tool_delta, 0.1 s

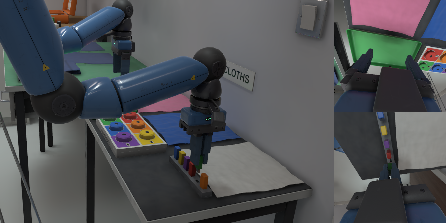R 102 394 785, 0 100 0, 92 0 39, 11. L -147 342 1332, 0 100 0, 38 0 -93, 94. Base. Camera 472, 2 34 94, 100 -7 0

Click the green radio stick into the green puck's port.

R518495479500500500489 L500500500 B500500500
